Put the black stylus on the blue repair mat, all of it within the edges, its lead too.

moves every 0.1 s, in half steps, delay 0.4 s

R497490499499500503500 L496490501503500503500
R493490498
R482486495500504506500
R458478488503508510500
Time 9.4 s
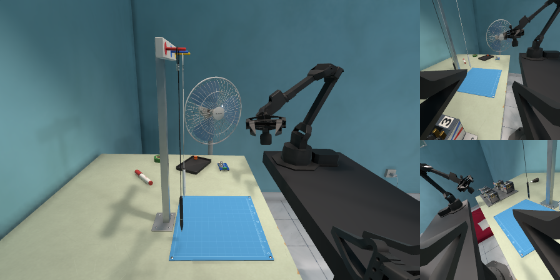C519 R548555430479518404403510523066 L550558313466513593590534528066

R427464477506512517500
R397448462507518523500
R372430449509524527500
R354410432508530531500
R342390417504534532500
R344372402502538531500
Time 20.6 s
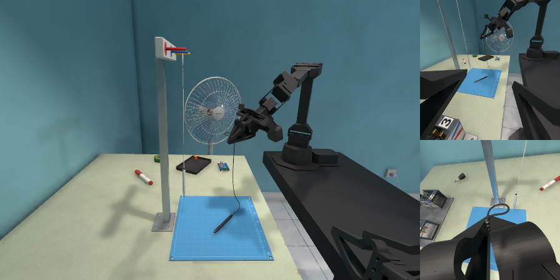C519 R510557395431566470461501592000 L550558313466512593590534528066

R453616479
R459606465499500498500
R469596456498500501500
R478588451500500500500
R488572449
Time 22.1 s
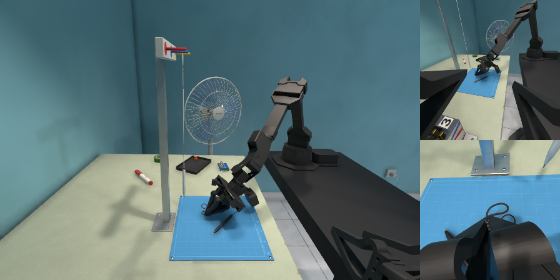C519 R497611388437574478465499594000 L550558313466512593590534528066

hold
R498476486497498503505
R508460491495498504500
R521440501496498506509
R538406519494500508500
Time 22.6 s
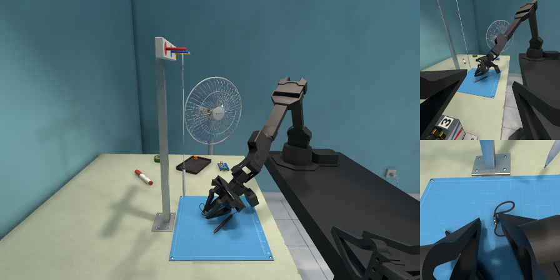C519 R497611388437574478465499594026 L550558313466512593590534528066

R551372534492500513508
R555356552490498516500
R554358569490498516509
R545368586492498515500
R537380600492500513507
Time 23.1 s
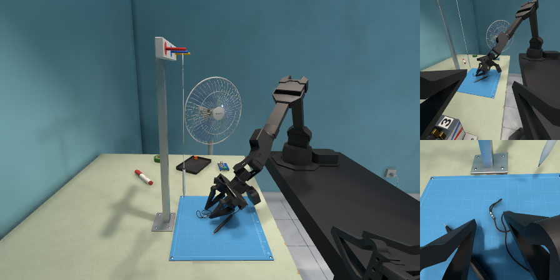C519 R501607391437574478465498594048 L550558313466512593590534528066

R526392605494500513500
R516406602493502511500
R512424582495502510500
R508444556
R504460532496500506500
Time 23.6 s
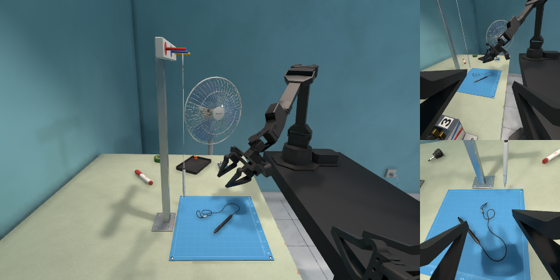C519 R511585406432569474464499593064 L550558313466512593590534528066

hold
hold
hold
hold
hold
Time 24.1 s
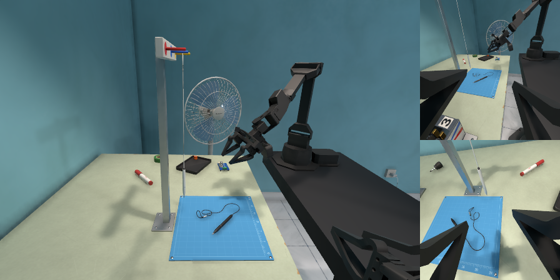C519 R514576419429566474465499594064 L550558313466512593590534528066

hold
hold
hold
hold
hold
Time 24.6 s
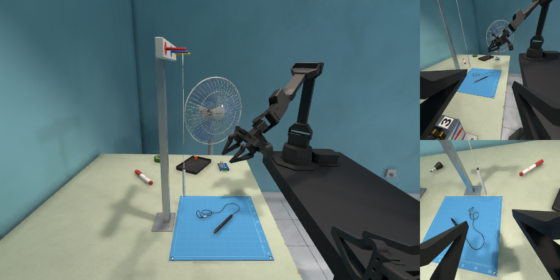C519 R514576419430566474465499594064 L550558313466512593590534528066

hold
hold
hold
hold
hold
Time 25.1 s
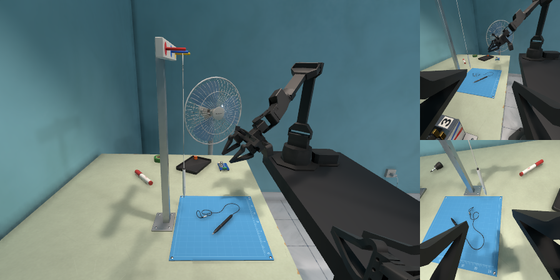C519 R514576419430566474465499594064 L550558313466512593590534528066

done
